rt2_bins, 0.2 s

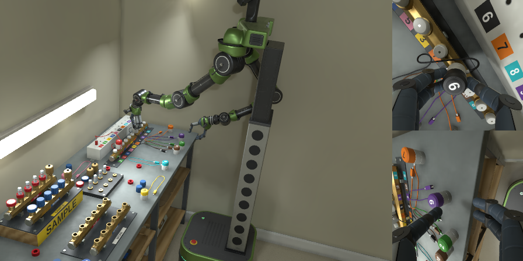R 298 -197 65, 57 0 -82, -81 -17 -57, 50, tips 0 -34 145, 12 33 147, -12 33 147. L 665 -67 98, -4 3 -100, 76 -64 -5, 27, tips 0 20 142, 12 -24 145, -12 -25 145. Base. Camera -162 2007 1119, 18 -89 -41, -96 -24 10

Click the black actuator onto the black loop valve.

0 129 128 128 128 128 128 155 128 128 128 128 128 128 128 128 128 129 128 135 128 128 128 229 128 128 128 128 128 128 128 128 128 128 128 128
